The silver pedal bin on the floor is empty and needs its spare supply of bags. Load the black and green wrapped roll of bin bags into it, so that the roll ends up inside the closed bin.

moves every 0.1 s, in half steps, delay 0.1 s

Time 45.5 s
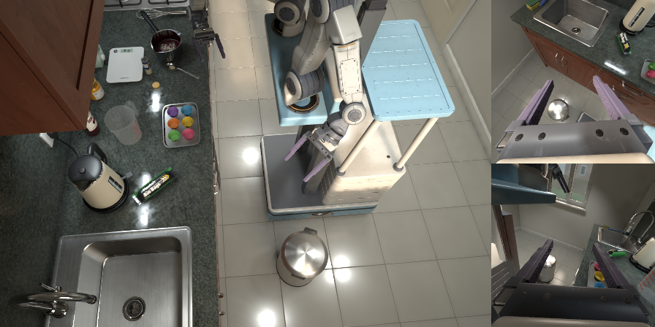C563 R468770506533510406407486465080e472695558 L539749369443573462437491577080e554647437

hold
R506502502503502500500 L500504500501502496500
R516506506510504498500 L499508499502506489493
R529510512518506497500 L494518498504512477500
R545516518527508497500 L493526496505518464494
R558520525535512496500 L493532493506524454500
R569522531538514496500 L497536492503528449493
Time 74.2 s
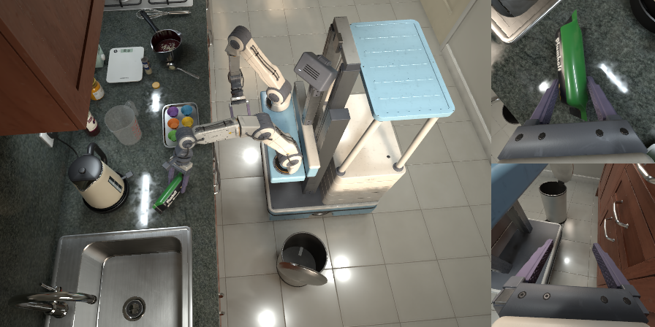C563 R496907517515557419402501482080e495798564 L429826387474588461416499555052e515784433

L500500500500500500490
L500500500500500500490
hold
hold
hold
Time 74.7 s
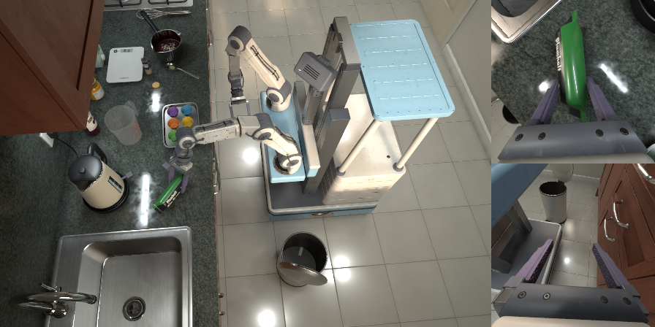C563 R496907517515557419402501482080e495798564 L429826387474588461416499555052e515784433

hold
L500484500
L500464500
L503434500500498500500
L515414498500494500500
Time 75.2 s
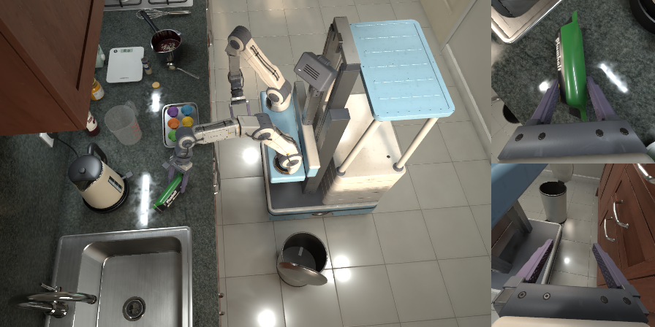C563 R496907517515557419402501482080e495798564 L429824387474588461416500555052e514784433

L546420493501482501460
L584434486502468504490
L612458482503458505490
L628476479503452505490
L633490476502450504500
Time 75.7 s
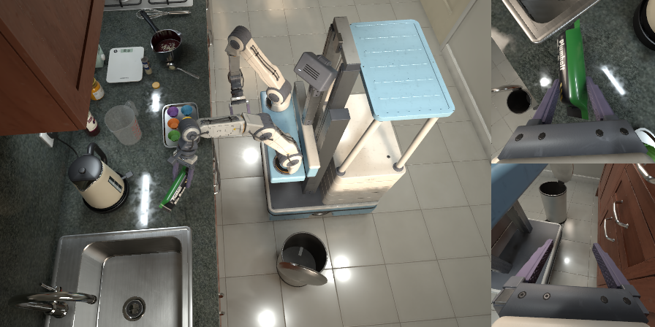C563 R496907517515557419402501482080e495798564 L439811386478589459410498543049e518783433

L636496479502450504500
L637502477500450506500
L639506479500450506500
L639516479502448504500
L640524477503448503500
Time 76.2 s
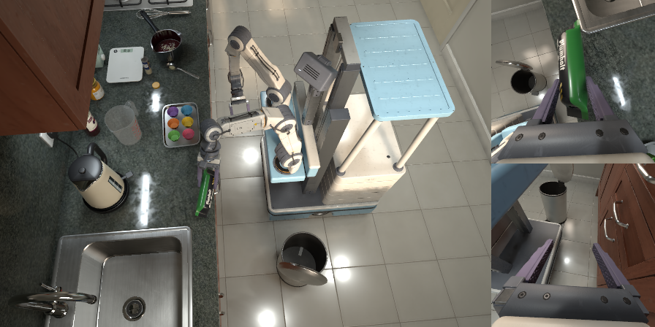C563 R496907517515557419402501482080e495798564 L465810381489589455401493511049e536777437

L640542477506450502500
L637558477506454502500
L633574479507456501500
L630586479508458499500
L626592481510460498500
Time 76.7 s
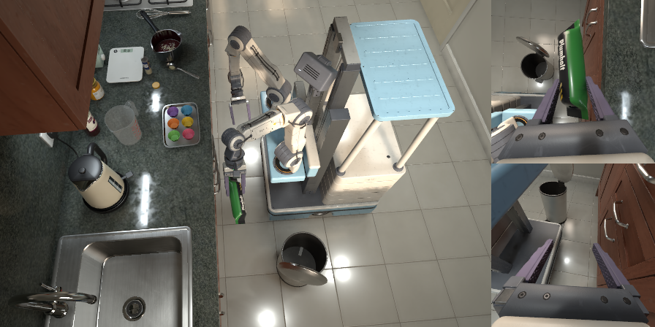C563 R496907517515557419402501482080e495798564 L495821376503590457403492475049e553775445

L622598480511462496500
L619600483510464495500
L617604483510466495500
L617604486507468495500
L615604487507468495500
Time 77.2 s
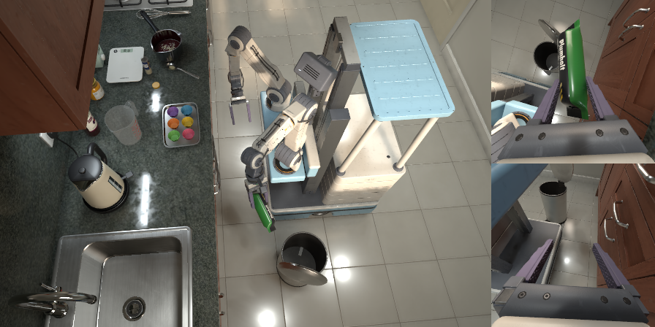C563 R496907517515557419402501482080e495798564 L516838372513593465412495454049e556776449

L617604489505468497500
L616604490504470498500
L614604492501470499500
L614604494501472499500
L614604494501472499500
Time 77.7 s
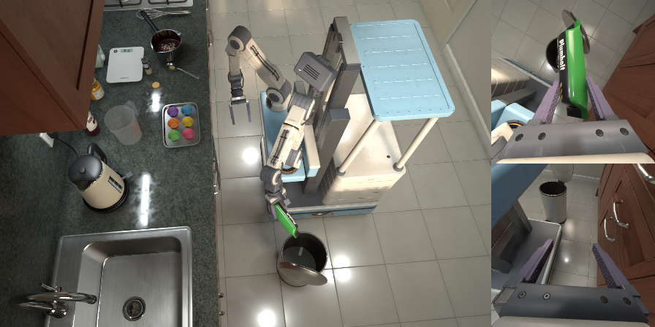C563 R496907517515557419402501482080e495798564 L539859370521594473423499436049e554776450

L616604496500472500500
L616604496500472500500
L615604497500472500500
L613604499499474501500
L613604499499474501500
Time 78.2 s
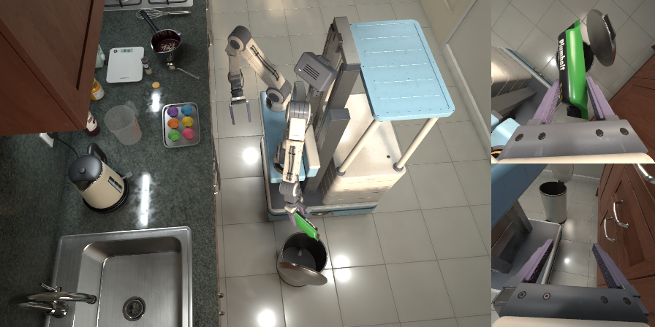C563 R496907517515557419402501482080e495798564 L561880369525594478437499422049e550775441

L613602502498476506500
L611600502498478506500
L597586503496482507500
L577570504496486507500
L548544503
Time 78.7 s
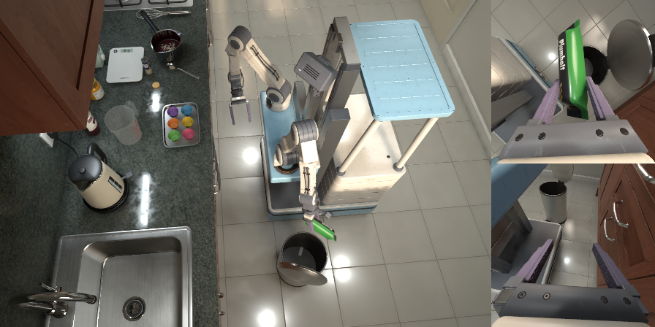C563 R496907517515557419402501482080e495798564 L584901369525595482451496413049e558780418

hold
L508506499500498500500
hold
hold
hold
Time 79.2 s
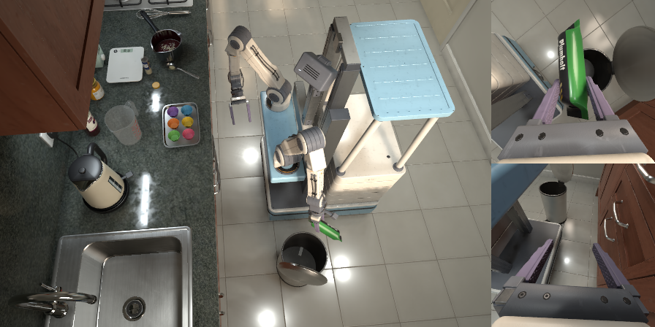C563 R496907517515557419402501482080e495798564 L589906370524595482454494411049e561781415

L497516497504504501500
L493538493509510502500
L485568490516516506500
L481590486520522510500
L478606486523526510500
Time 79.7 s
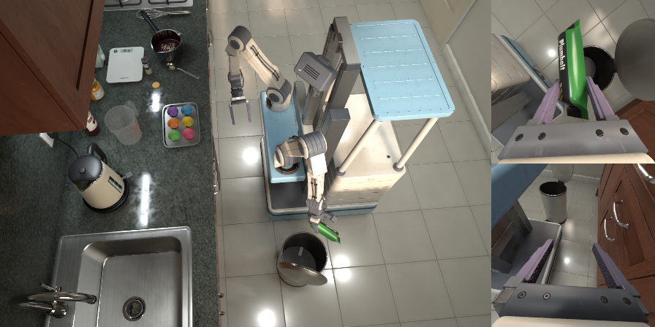C563 R496907517515557419402501482080e495798564 L587912368521597486450498414049e564786406

L478612486525528511500
L476614484523528510500
L478616483520528510500
L478616483518528510500
L479616484516528509500
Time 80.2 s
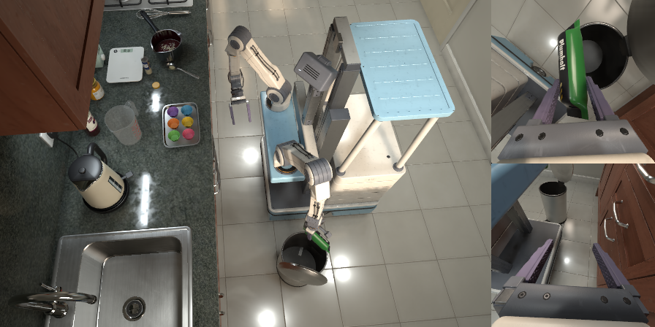C563 R496907517515557419402501482080e495798564 L583934365512599498434507425049e569803384

L481614486516526509500
L482614484515524508500
L485616484512520508500
L488616484507516507500
L493616483506512505500
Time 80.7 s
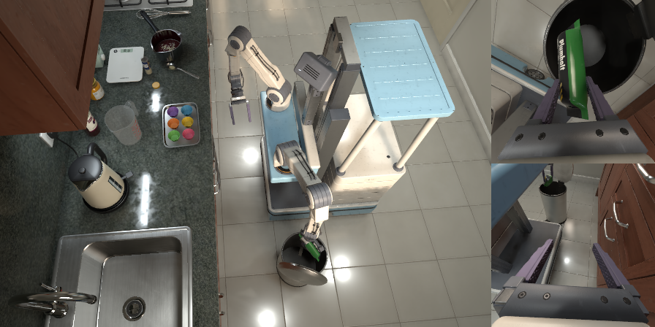C563 R496907517515557419402501482080e495798564 L579958363507600507422510438049e571824371

L496616483506508505500
L498616485504506504500
L498618487503504505500
L499618492
L501618493502502504500
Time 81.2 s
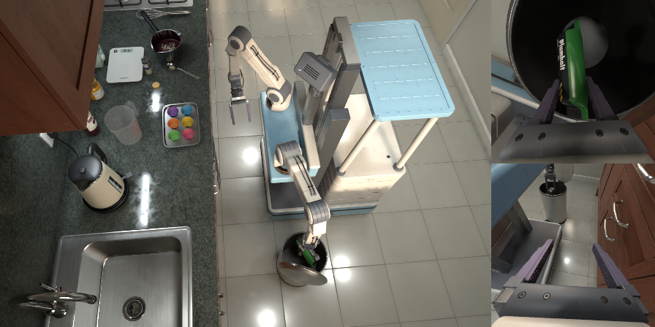C563 R496907517515557419402501482080e495798564 L578981360504599511419509442049e573848364

L501618496500504503500
L500618497
L499618499499504501500
L499616499
L500612500499502501500
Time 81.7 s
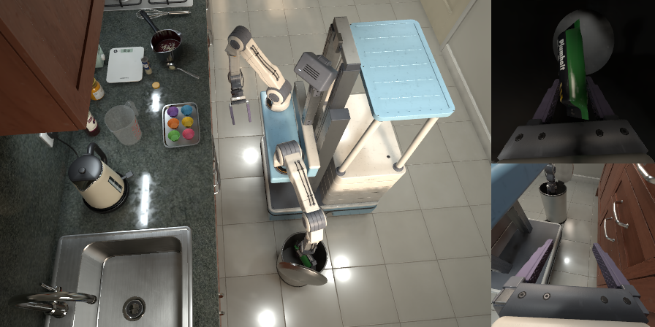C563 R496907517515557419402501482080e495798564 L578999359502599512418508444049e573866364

L500602500499502501500
L501590501
L500578500
L499566501497502500500
L499558501
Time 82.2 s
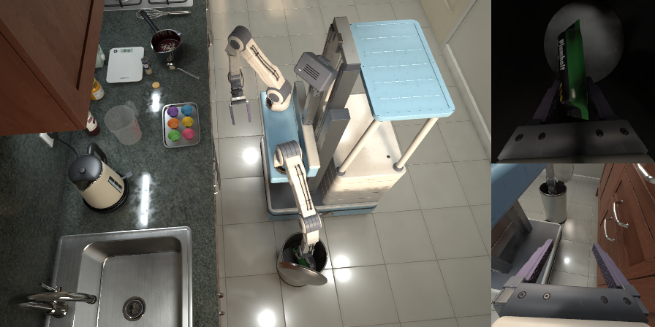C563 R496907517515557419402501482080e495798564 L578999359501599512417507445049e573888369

L499552501
L500546500
L500538500
L500528500
L500518500
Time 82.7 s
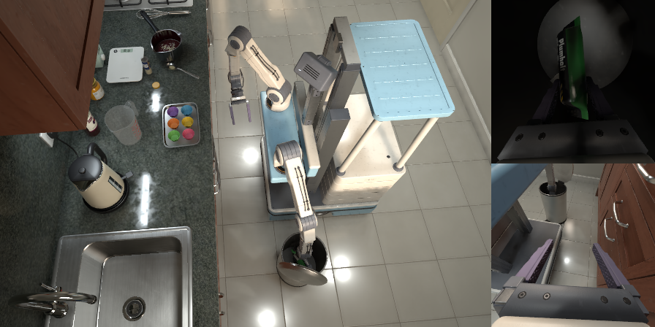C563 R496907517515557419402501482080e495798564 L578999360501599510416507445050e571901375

L500510500500500500519
L500504500
hold
hold
hold
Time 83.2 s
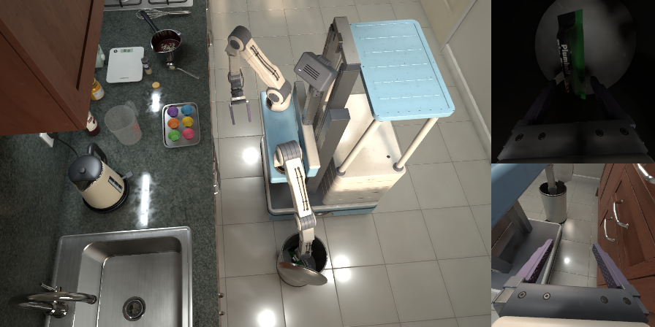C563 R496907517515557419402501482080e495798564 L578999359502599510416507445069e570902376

hold
hold
L497478497
L491452495500498500500
L485416490501494499500
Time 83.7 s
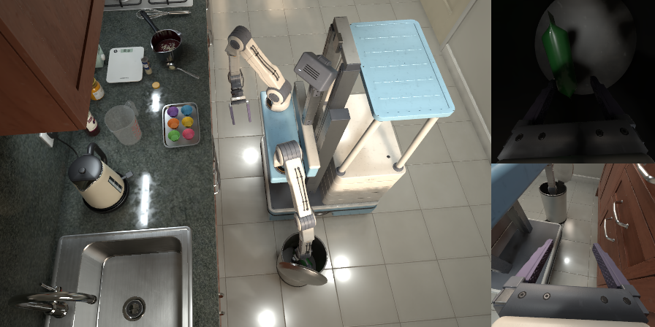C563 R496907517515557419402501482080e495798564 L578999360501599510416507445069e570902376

L479388487500490497460
L478368486500488497460
L475358486500488497460
L472356486498486496470
L468356488500486494500
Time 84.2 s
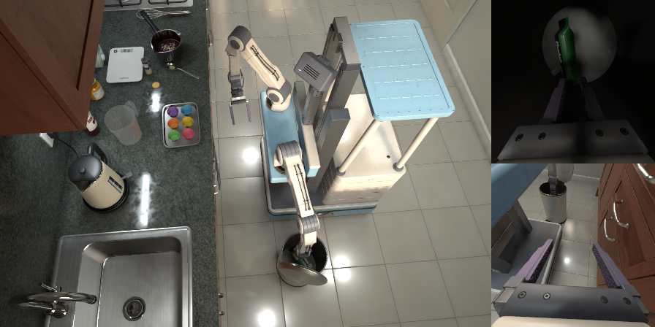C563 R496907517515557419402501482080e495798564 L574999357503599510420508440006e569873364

L464358487498486493500
L461360490498486493500
L457362488495486493500
L453362490494486495500
L448364489491488495500
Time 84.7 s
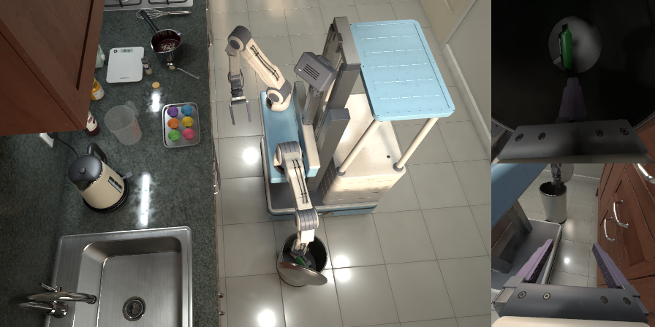C563 R496907517515557419402501482080e495798564 L567984354506600508427510433000e560845362

L444366488488488495500
L438368485486490495500
L434372484484492497500
L428374482483496498500
L425378476480500501500
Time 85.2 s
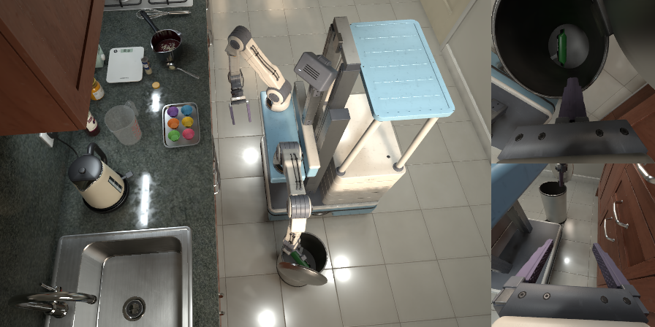C563 R496907517515557419402501482080e495798564 L555957351509600499432506427000e549820370

L420380469479506500500
L420384461477514499500
L419388450476520497500
L421392441476526497500
L428400428476532494500
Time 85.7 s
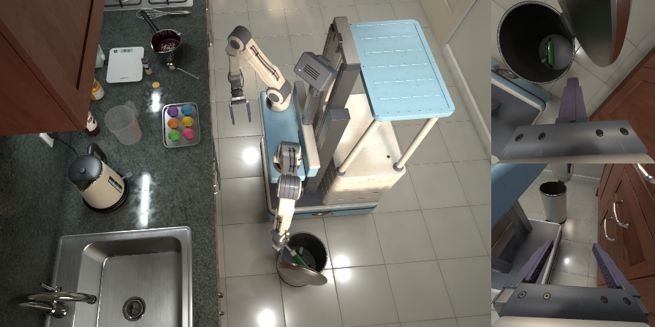C563 R496907517515557419402501482080e495798564 L542937345509598485428497431000e540805380

L438410419475538492500
L453430405477538490500
L470454398480536490500
L489486394485524490500
L509512399491514489500
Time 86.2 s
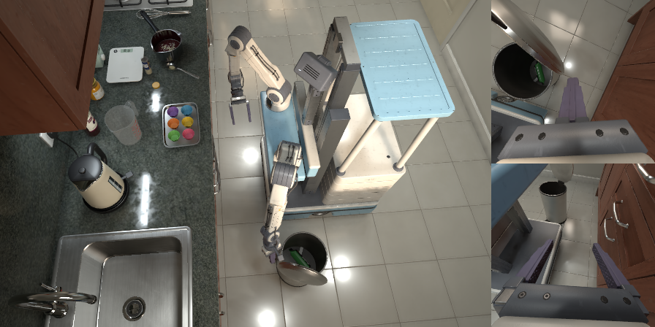C563 R496907517515557419402501482080e495798564 L530920329509594468414491450000e535799388

L543534421496502486500
L574542453503496484500
L581530508510494485500
L576512559515492489500
L561500597518494492500
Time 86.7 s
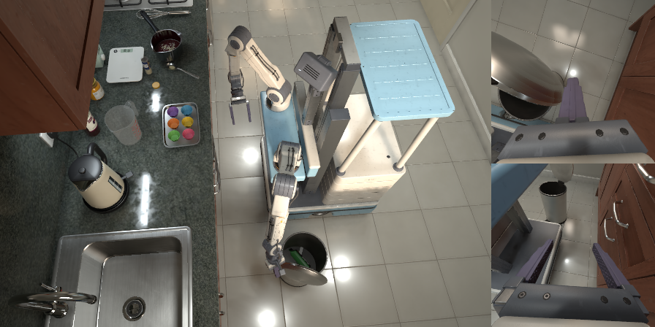C563 R496907517515557419402501482080e495798564 L538925316516593466411498454000e537807380

L552498616521494494500
L546508626522494496500
L535512627523496499500
L506504620519496503500
L474488611513498506500
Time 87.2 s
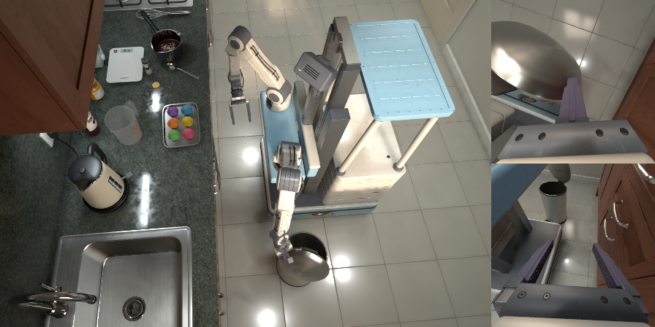C563 R496907517515557419402501482080e495798564 L549926339520596481413509451000e541800385

L444468597506500508500
L424454585503502508527
L419442573501502508500
L423434563499502507540
L443432546499500507540
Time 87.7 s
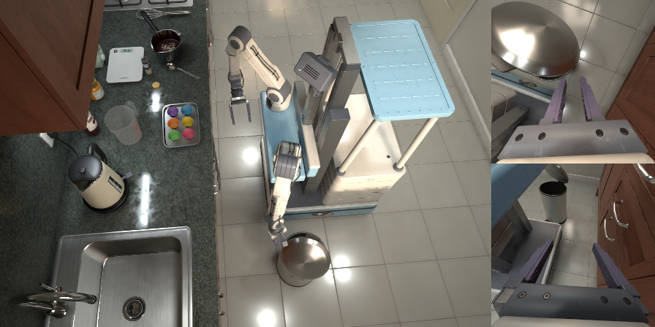C563 R496907517515557419402501482080e495798564 L538919356516597484413506451042e536790399

L464436532499500504525
L483454517
hold
hold
hold
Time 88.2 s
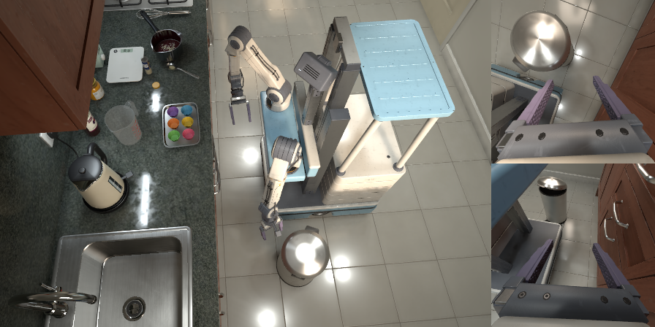C563 R496907517515557419402501482080e495798564 L532909362513598483413504451080e537784408

hold
hold
hold
hold
hold
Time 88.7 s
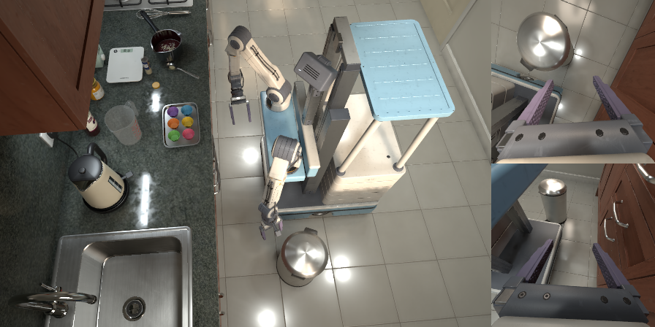C563 R496907517515557419402501482080e495798564 L531909361513598483413504451080e537784408

hold
hold
hold
hold
hold
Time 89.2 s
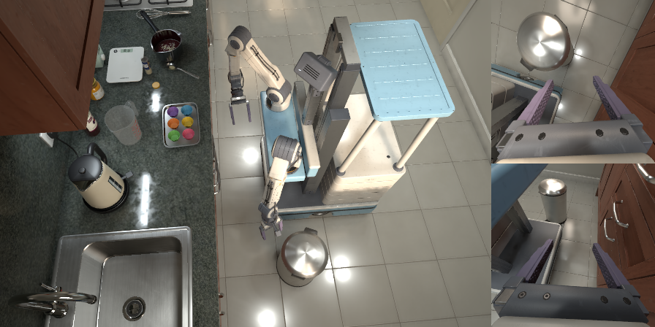C563 R496907517515557419402501482080e495798564 L531909361513598483413504451080e537784408

hold
hold
hold
hold
hold
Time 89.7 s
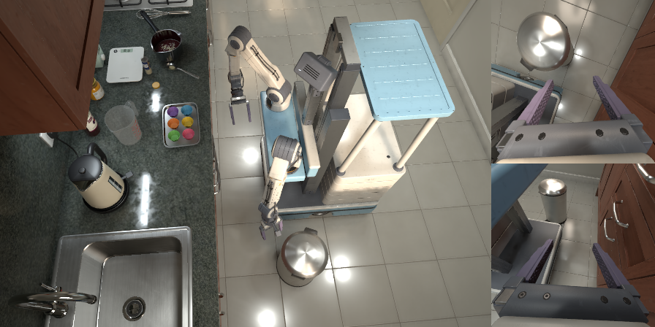C563 R496907517515557419402501482080e495798564 L531909361513598483413504451080e537784408

done
